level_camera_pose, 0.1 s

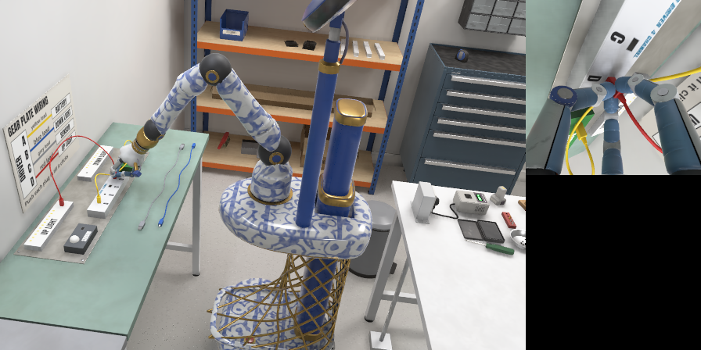R -444 990 1452, -59 80 8, -80 -60 6, 3, tips 0 -6 143, 12 4 145, -10 2 145. Base. Camera 1895, 5 55 84, 100 -9 0
R389747613441580508420440506003t500500500i500500500m500500500 B500500500

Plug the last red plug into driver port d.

R389747613441580508420440506000t500508496i486494492m514494491
